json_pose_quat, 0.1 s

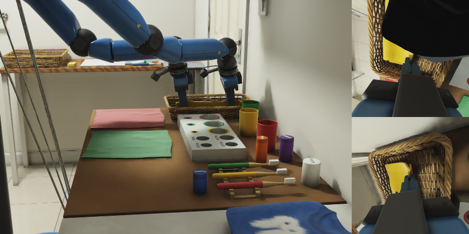R 730 -189 52, 31 19 -93, -47 -82 -32, 4. L 575 -100 53, 28 14 -95, -48 -84 -26, 6. Base. Camera -379 -1379 447, 56 78 -27, 81 -58 0
{"right": {"position": [0.730, -0.189, 0.052], "rotation": [0.136, -0.946, 0.265, -0.127], "gripper": 0.004}, "left": {"position": [0.575, -0.100, 0.053], "rotation": [0.103, -0.952, 0.263, -0.116], "gripper": 0.006}, "base": [0.000, 0.000, 0.000]}

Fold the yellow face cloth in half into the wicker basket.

{"right": {"position": [0.725, -0.198, 0.042], "rotation": [0.136, -0.947, 0.260, -0.127], "gripper": 0.003}, "left": {"position": [0.570, -0.108, 0.043], "gripper": 0.008}}
